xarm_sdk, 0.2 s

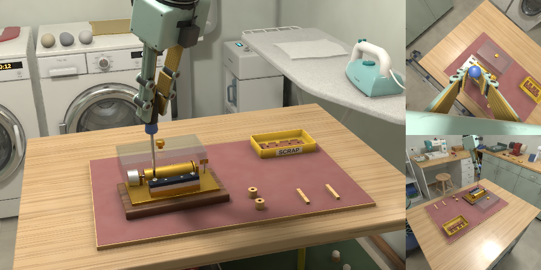R 659 -459 252, 19 -28 -94, -80 -60 2, 32. Camera 755 580 652, -17 -90 -41, -98 20 -3
arm.set_servo_cartesian([658.9, -459.3, 251.9, 178.6, -19.9, -52.4])
arm.set_gripper_position(153)

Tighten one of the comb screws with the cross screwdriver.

arm.set_servo_cartesian([657.8, -460.3, 251.9, 178.6, -19.9, -41.9])
arm.set_gripper_position(0)
